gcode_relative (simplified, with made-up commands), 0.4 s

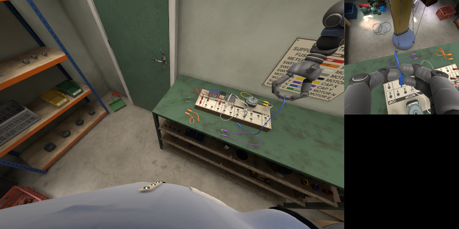R 667 -458 333, -40 25 -88, 52 85 1, 1, tips 0 -14 159, 15 5 160, -15 14 161. Base. Camera 131 7 750, 60 12 -79, 19 -98 -1

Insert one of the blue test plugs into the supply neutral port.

G91 G1 X-10.2 Y-11.3 Z85.5 A5.2 B8.2 C-28.3 S0.0
